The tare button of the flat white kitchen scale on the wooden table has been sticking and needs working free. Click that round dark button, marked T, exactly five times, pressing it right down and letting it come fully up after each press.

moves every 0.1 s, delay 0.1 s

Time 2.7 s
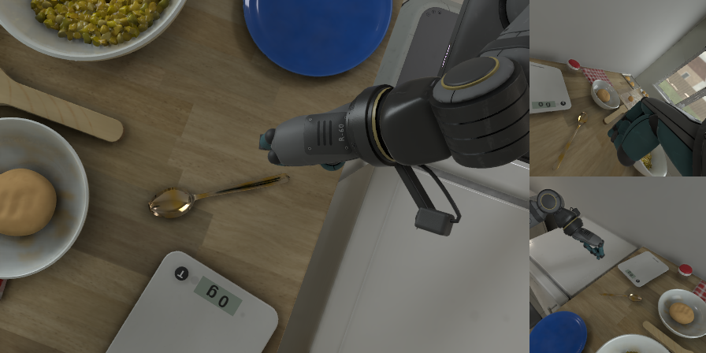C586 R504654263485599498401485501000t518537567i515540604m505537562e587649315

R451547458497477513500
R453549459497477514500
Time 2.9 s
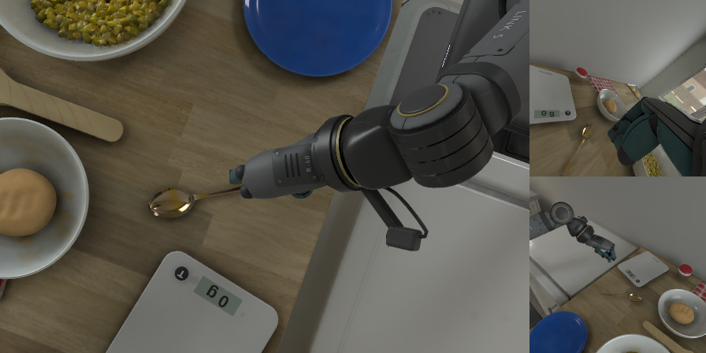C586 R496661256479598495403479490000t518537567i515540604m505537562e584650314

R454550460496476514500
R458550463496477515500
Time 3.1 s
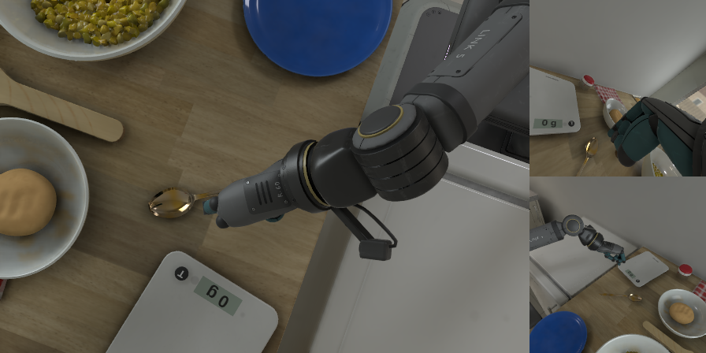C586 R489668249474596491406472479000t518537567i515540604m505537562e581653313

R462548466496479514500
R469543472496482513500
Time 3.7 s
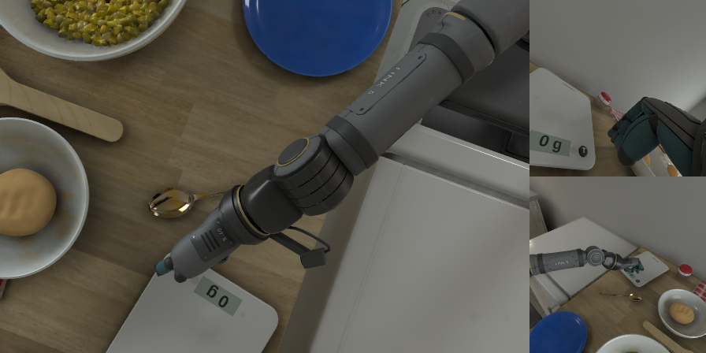C586 R474687235461589476423454455000t518537567i515540604m505537562e571661311

hold
hold
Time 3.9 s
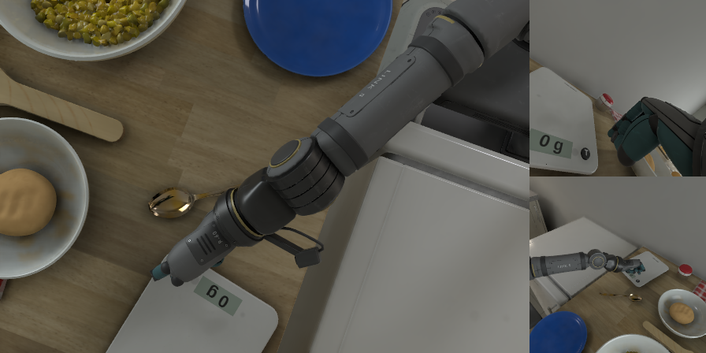C586 R473689234460588475425453454000t518537567i515540604m505537562e570662311

hold
hold
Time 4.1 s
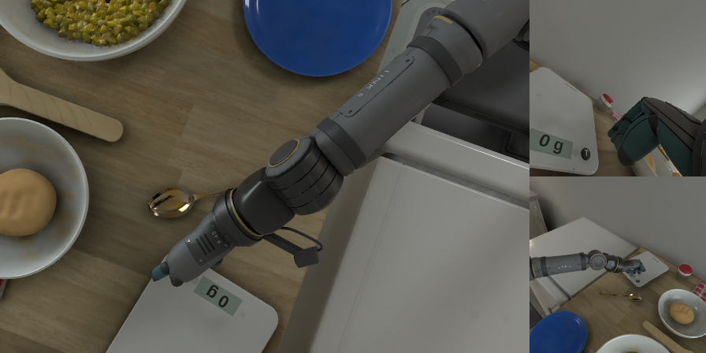C586 R473689234460588475425452454000t518537567i515540604m505537562e569662311

hold
hold
R500498501
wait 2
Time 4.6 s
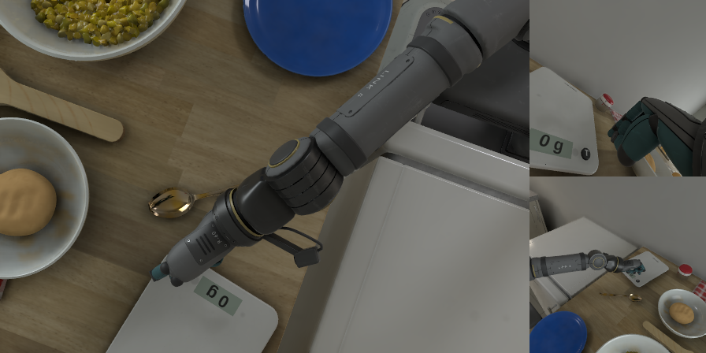C586 R473689234460588475425452454000t518537567i515540604m505537562e569662311

hold
R501510501
R501521500
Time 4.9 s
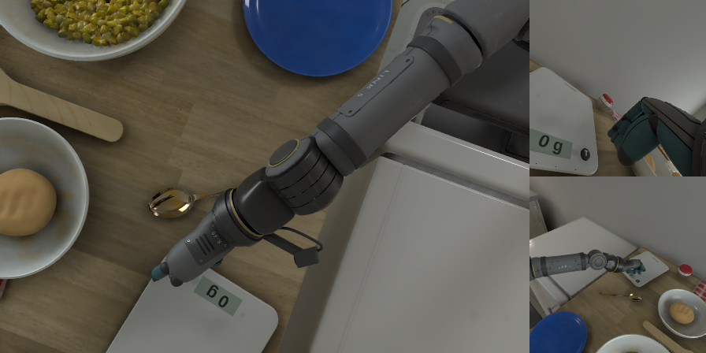C586 R473689234460588475425453454000t518537567i515540604m505537562e569662311

R502528500
R501528500
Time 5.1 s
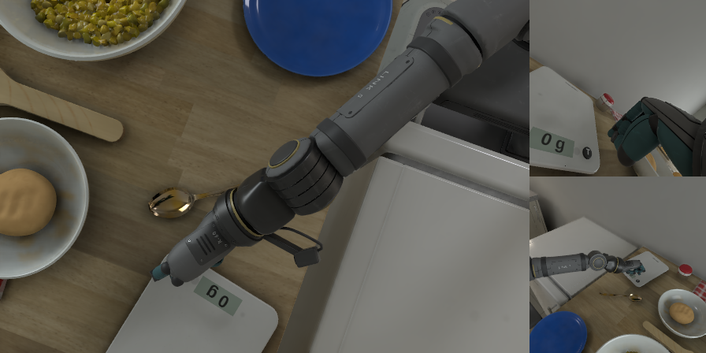C586 R473691234460588475425452454000t518537567i515540604m505537562e570662311

R501524501
R501521501
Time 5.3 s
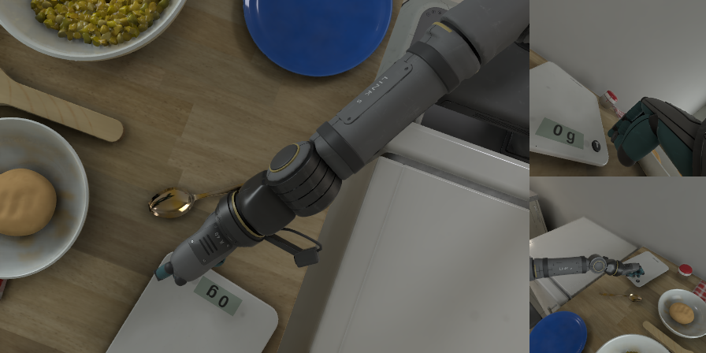C586 R473695234460588475425452454000t518537567i515540604m505537562e570662311

R500518501
R500515501
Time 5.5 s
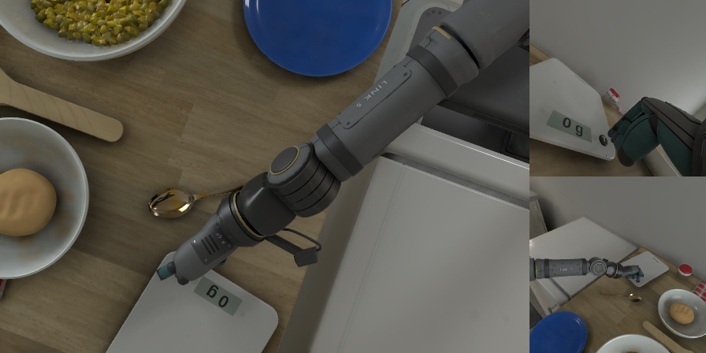C586 R473699234460588475425452454000t518537567i515540604m505537562e570662310

R500511501
hold
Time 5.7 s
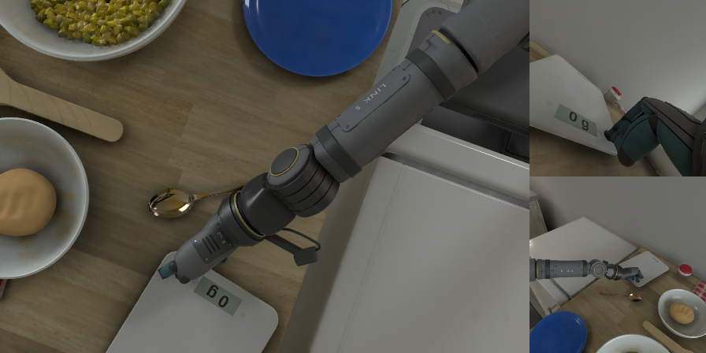C586 R473701234460588475425452454000t518537567i515540604m505537562e571662309

hold
hold
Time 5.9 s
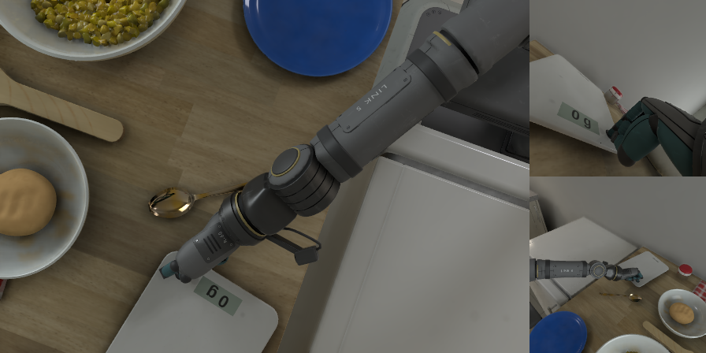C586 R473702234459588474426452454000t518537567i514540605m505537562e571662309

hold
R499499500
R499493500
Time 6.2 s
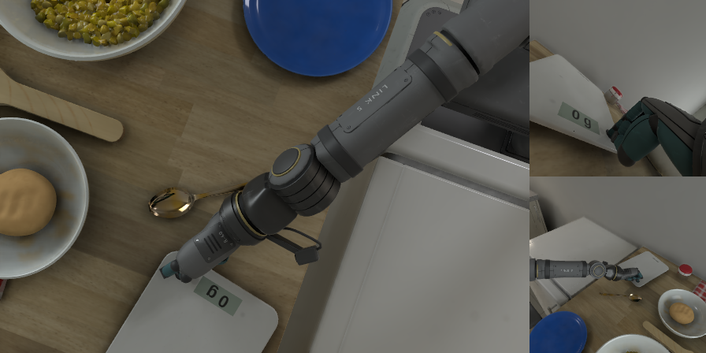C586 R473702234459588474426452454000t518537567i514541605m505537562e571662309

R499487500
R499485501
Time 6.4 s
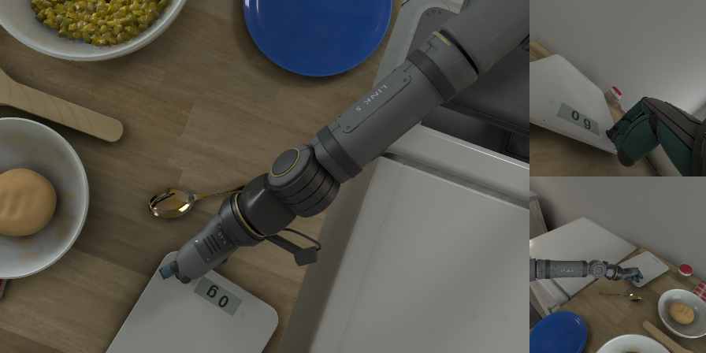C586 R473701233460588475425452454000t518537567i514540604m505537562e571662309

R500491501
R500501502
